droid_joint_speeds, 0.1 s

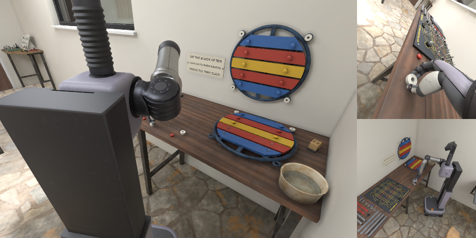R joints 112 -6 16 98 -15 18 -14, 494 30 21, 0 0 -100, 79 62 0, 23, tips 13 23 104, 20 58 105, 5 58 105, -8 34 52. Torso joints 833. Base. Camera -376 -280 594, 85 14 -51, 17 -99 0

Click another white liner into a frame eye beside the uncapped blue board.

[0.24, 0.04, -0.02, 0.20, 0.07, -0.07, 0.04, 0.90, -0.006, -0.027, 0.012, 0.000, 0.000, 0.000, 0.001, 0.012, 0.003, 0.000, 0.001, -0.015, 0.000, 0.000, 0.000, 0.00]
